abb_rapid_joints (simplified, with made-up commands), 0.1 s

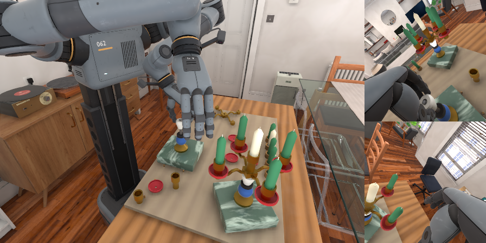R joints 96 54 -74 81 -113 95 -96, 639 -135 339, 0 0 -100, 76 -65 0, 96, tips 17 -13 122, 29 106 123, 6 107 125, -18 107 121. L joints 99 47 -92 119 -119 83 -68, 450 12 186, 2 -1 -100, -97 -25 -2, 27, tips 17 -23 123, 25 -66 125, 6 -67 125, -14 -43 56. Torso joints 741. Base. Camera 869 -441 567, -57 63 -53, 75 67 -1
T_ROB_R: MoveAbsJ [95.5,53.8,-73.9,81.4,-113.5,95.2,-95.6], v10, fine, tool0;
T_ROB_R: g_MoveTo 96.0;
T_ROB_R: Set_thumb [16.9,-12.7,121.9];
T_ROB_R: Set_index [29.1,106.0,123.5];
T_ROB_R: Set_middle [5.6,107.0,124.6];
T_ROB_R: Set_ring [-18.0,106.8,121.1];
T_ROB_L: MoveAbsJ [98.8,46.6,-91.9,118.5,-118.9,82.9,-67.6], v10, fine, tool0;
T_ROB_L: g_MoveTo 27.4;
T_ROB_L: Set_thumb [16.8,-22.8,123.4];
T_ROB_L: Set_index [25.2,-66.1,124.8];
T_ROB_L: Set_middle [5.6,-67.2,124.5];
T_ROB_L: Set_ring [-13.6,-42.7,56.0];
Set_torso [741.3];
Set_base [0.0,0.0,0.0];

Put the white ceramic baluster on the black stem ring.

T_ROB_L: MoveAbsJ [97.5,45.5,-93.0,118.0,-120.7,82.3,-66.6], v100, fine, tool0;
T_ROB_L: g_MoveTo 12.1;
T_ROB_L: Set_thumb [18.6,-37.2,120.3];
T_ROB_L: Set_index [25.2,-59.8,123.3];
T_ROB_L: Set_middle [5.6,-59.0,121.5];
T_ROB_L: Set_ring [-13.4,-42.2,56.4];
